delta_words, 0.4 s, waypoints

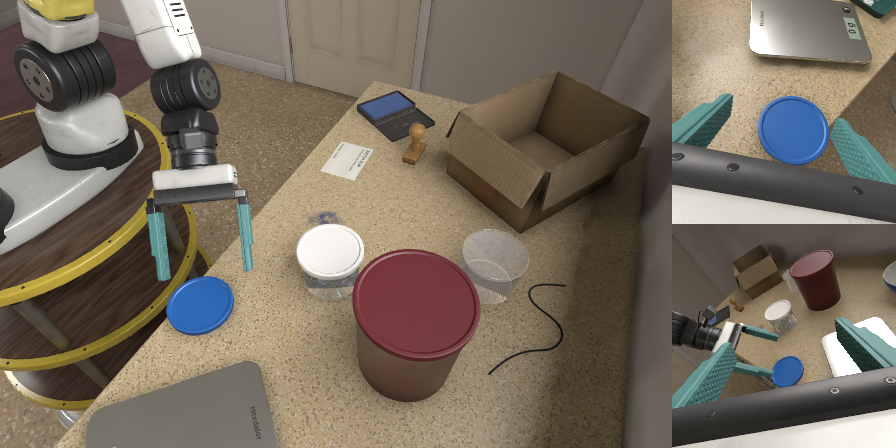R -348 299 200, 84 38 38, 31 22 -92, 110. L -200 508 375, 9 67 -74, -99 1 -12, 110. Camera 576, -2 74 67, 100 2 0

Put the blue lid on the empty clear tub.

R right 0 tipaway 0 L left 20 down 19 near 3 cw 2
